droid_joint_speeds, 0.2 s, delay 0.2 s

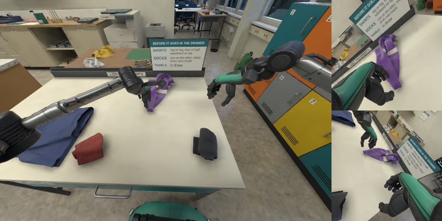R joints 77 59 -58 111 78 -69 6, 533 -162 930, 0 -1 -100, 75 67 -1, 44, tips 15 17 124, 21 76 126, 4 76 126, -13 77 122, -27 79 109. L joints 73 46 -66 107 41 -80 61, 576 149 849, -1 0 -100, -100 -8 1, 38, tips 15 -20 124, 21 -73 125, 4 -73 125, -12 -74 122, -27 -76 109. Torso joints 187. Base. Head 6 36. Camera 172 9 1232, 68 8 -73, 10 -100 -2

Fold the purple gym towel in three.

[0.00, 0.00, 0.00, 0.00, 0.00, 0.00, 0.00, 0.54, 0.000, 0.000, 0.000, 0.000, 0.000, 0.000, 0.000, 0.000, 0.000, 0.000, 0.000, 0.000, 0.000, 0.000, 0.000, -0.06, -0.12, -0.08, -0.19, -0.11, 0.06, 0.12, 0.61, 0.000, 0.000, 0.000, 0.000, 0.000, 0.000, 0.000, 0.000, 0.000, 0.000, 0.000, 0.000, 0.000, 0.000, 0.000, 0.000, 0.000, 0.000, 0.00, 0.00, 0.00]
